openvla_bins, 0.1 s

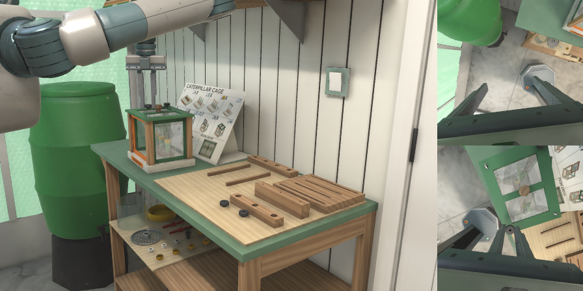R -241 -141 1324, 0 97 26, 100 -1 5, 25. L -772 -282 1471, 0 96 26, 86 14 -50, 128. Base. Camera 456, 0 -96 -26

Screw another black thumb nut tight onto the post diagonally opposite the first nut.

128 128 128 128 128 128 0 128 128 128 128 128 128 255 128 128 128
